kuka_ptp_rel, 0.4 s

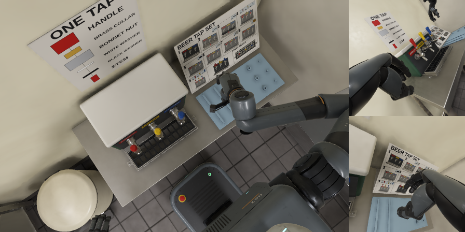R joints 1 79 -34 144 20 -86 100, 426 -291 1085, 0 0 -100, 82 -57 0, 50, tips 16 13 124, 27 80 125, 6 80 124, -13 40 67. L joints -40 41 9 92 -49 58 69, 330 371 976, 37 -39 -84, -60 59 -54, 22, tips 17 -27 123, 25 -66 124, 6 -66 125, -14 -66 121. Torso joints 843. Base. Camera 316 44 2107, 15 -13 -98, -65 -76 0

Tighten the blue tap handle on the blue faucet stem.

R: PTP_REL {A1 -29.13, A2 6.17, A3 26.92, A4 -1.60, A5 2.17, A6 20.46, A7 -11.87}
R: GRIP(50.0)
L: PTP_REL {A1 0.05, A2 -0.01, A3 -0.06, A4 -0.03, A5 -0.03, A6 -0.05, A7 -0.01}
L: GRIP(22.2)
